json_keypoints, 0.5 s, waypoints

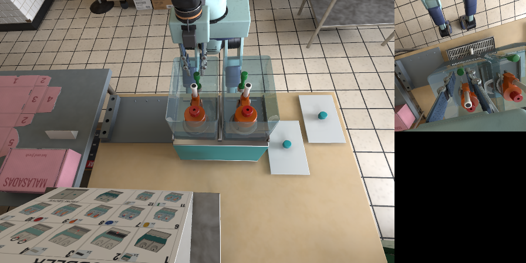R 395 -41 312, 0 0 -100, 0 100 0, 31. Base. Camera 829 21 780, -41 -9 -91, -5 100 -7
{"arm": {"points": [394.9, -40.9, 431.7, 395.0, -66.1, 311.7, 395.0, -14.9, 311.8]}, "base": [0.0, 0.0, 0.000]}

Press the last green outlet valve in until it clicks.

{"arm": {"points": [395.1, -40.5, 430.2, 395.0, -50.4, 310.2, 395.0, -30.2, 310.3]}, "base": [0.1, 0.0, 0.000]}
